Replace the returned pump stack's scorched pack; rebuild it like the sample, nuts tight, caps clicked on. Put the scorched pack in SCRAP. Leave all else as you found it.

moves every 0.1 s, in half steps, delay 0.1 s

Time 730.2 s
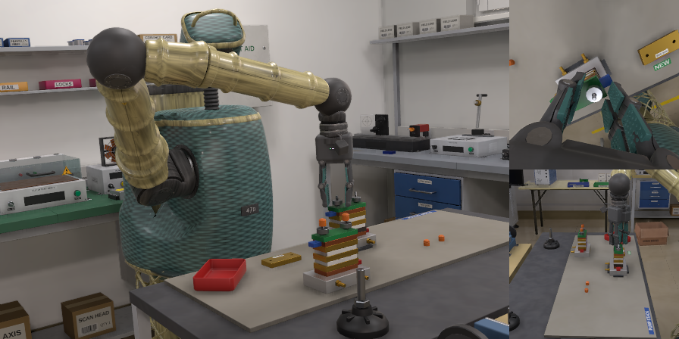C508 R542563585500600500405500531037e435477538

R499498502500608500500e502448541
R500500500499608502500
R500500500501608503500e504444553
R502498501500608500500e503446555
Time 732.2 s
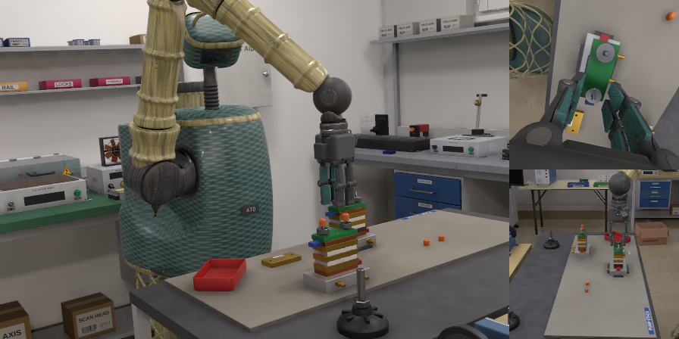C508 R543563585500600500550500414037e455428616

hold
R500500500500498500463
hold
hold
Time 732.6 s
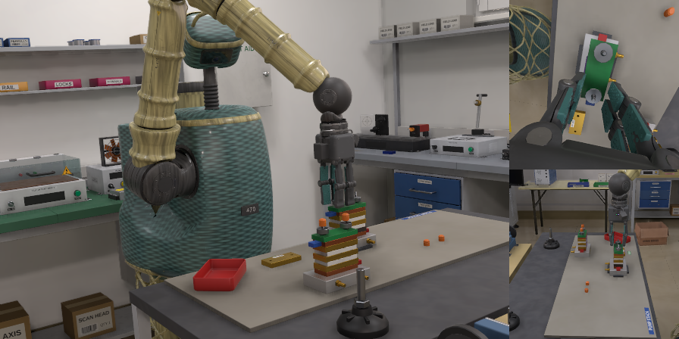C508 R543563585500600500549500413033e456428617

hold
R502498501498494499500
R502498501498468499500e483504466
R502498501500438500500
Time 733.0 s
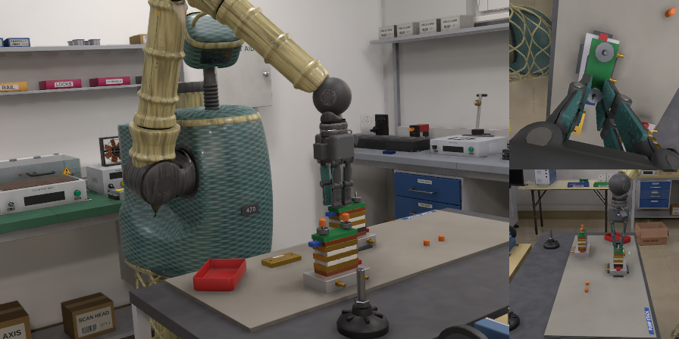C508 R542563585500600500551500414018e455428617

R502498501500412500500
R501500503500396500500e457526397
R501500503502390501500
R501500503503390499500
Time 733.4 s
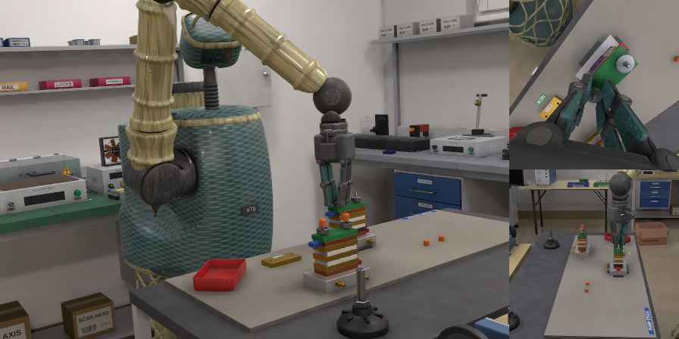C508 R542563585499600499591500458018e448432600

R501500503503390499500e462548390
R501500503502390501500
R501500503502390501500e470558397
R501500503503390499500
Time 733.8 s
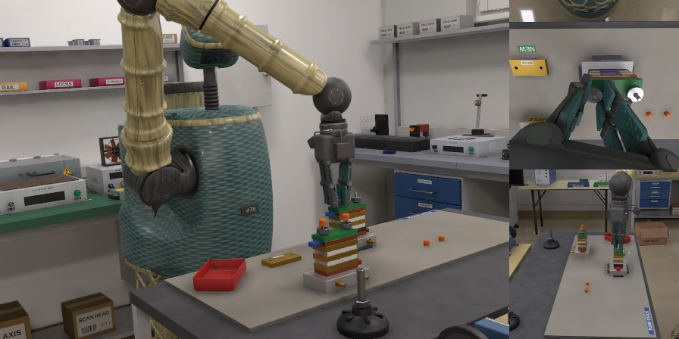C508 R542562584500600499592501539018e441441578

R501500503503390499500e480564409
R500500504500390500500
R500500504502390501500e488564423
R500500504503390499500
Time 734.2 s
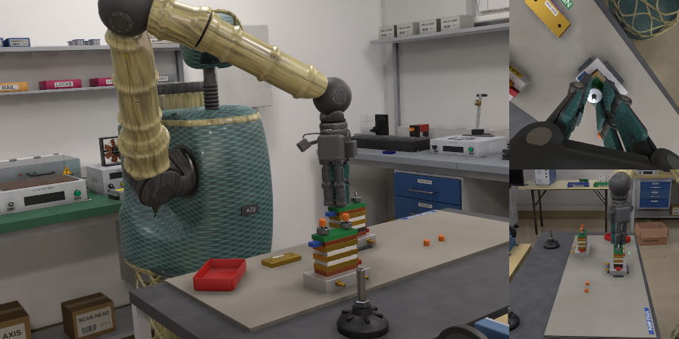C508 R542562584500600499534501594018e437453560

R500500504503392499500e492564435
R500500504500392500500
R500500504502390501500e497562445
R500500504503390499500
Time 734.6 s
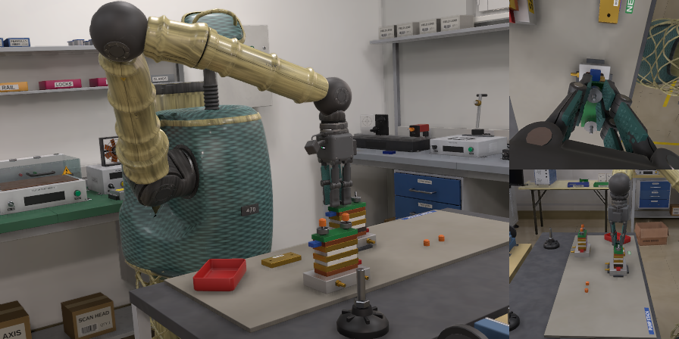C508 R542562584500600499454501589018e435466547

R500500504503390499500e500558453
R500500504500390500500
R500500504501390498500e503556463
R500500504503390499500
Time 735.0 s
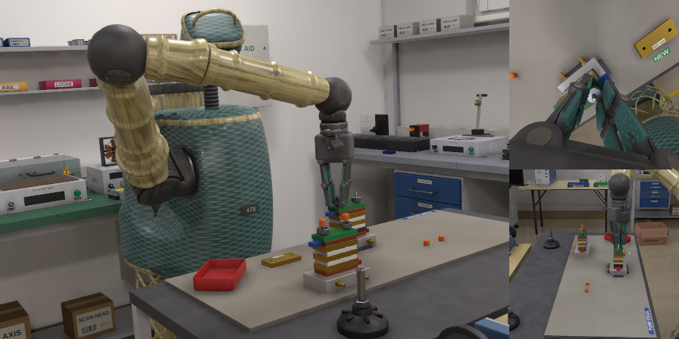C508 R542562584500600499403500525018e436478537

R500500504502390501500e506554468
R500500506500390500500
R500500506503392499500e506550472
R500500506503396499500
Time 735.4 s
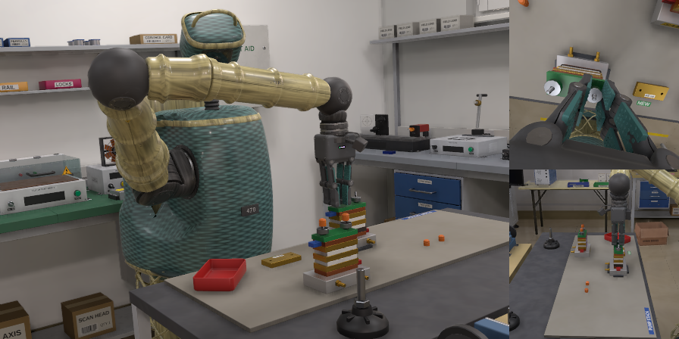C508 R543562584500600499416499446018e437489530

R500500504502416501500e507538481
R500500504502440501500
R500500504503468499500
hold
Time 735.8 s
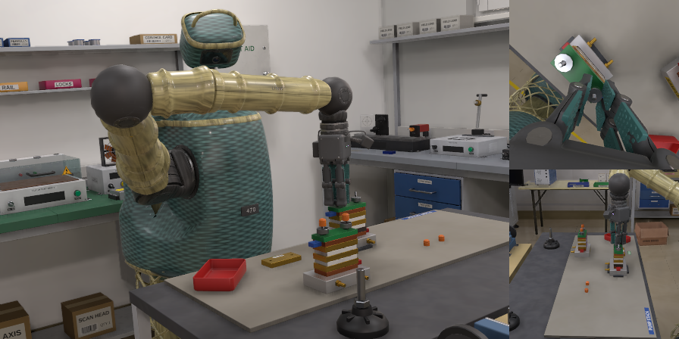C508 R543562584500600499464499407018e438497527

hold
R500500506502500501519
hold
hold
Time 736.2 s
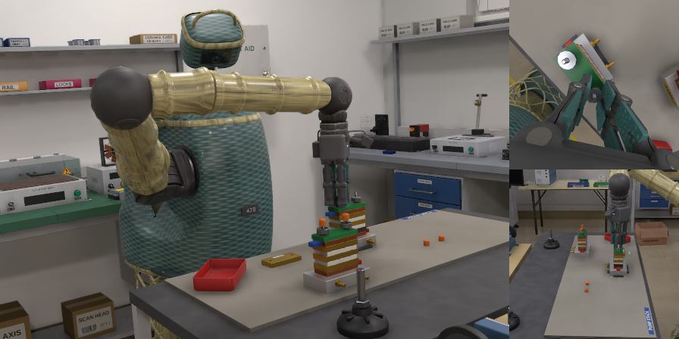C508 R542562584500600500468500405025e438497526

R500500500
R500500500500506500500
R500500500500532500500
R500500500500562500500e495478509
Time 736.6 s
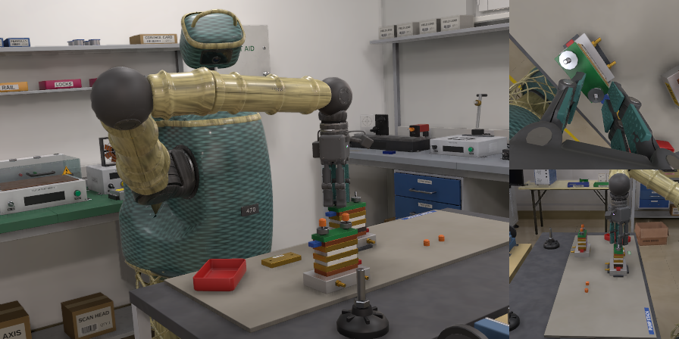C508 R542562585500600500467500406037e438497526

R500500500500588500500
R502498501500602500500e494460521
R499498502499608502500
R500500500499608502500e495456526
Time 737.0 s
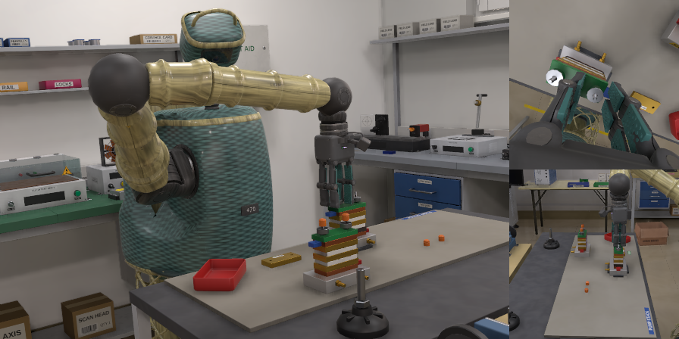C508 R543562585500600500418500442037e437490530

R500498500500608500500
R500498500500608500500e493452530
R499498502500608500500
R502500501500608500500e498450535
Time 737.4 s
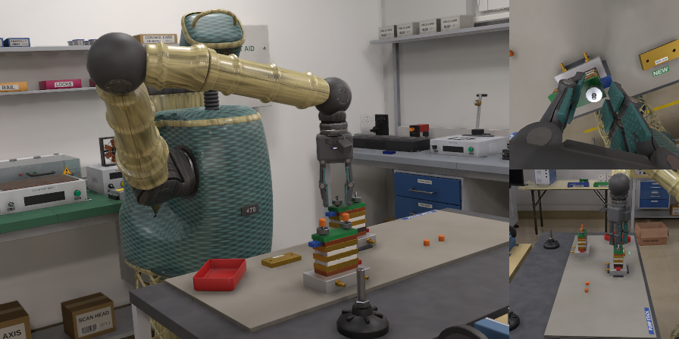C508 R542562585500600500402500521037e435480536

R502500501500610500500
R500500500499610502500e501448543
R500498500499608502500
R500498500500608500500e502444552
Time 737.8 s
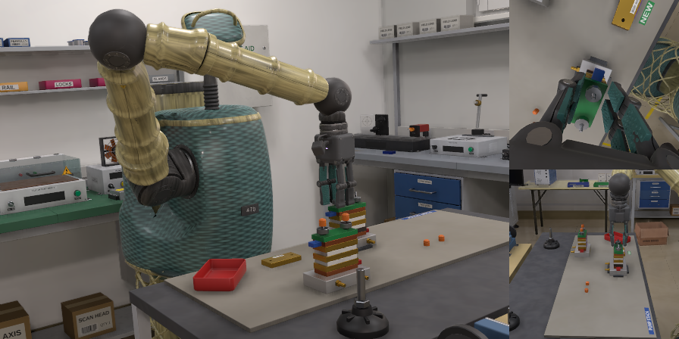C508 R542562585500600500450500586037e435468545

R500498500500608500500
R500498500500608500500e507442560
R502498501500608500500
R500500500500608500500e513442573
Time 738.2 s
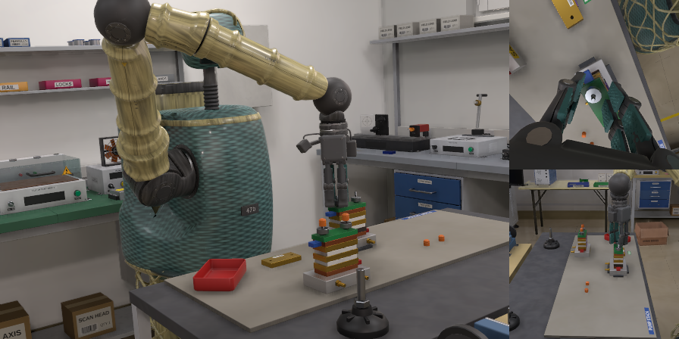C508 R542562585500600500529500596037e436455557

R500498500500608500500
R500498500500608500500e520446584
R500498500500608500500
R500500500500608500500e527452593
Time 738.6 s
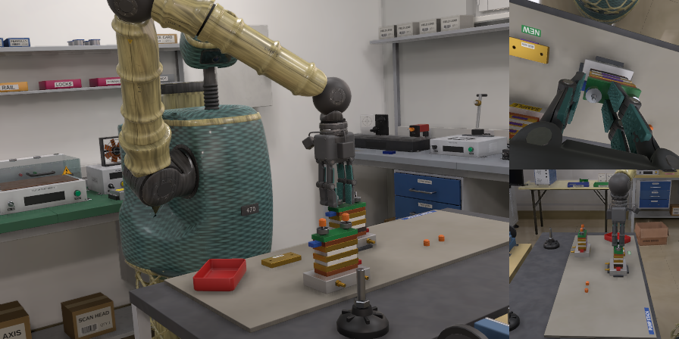C508 R542562585500600500590500543037e440443575

R502498501500608500500
R502500501500608500500e536462599
R500500500500608500500
R500500500500602500500
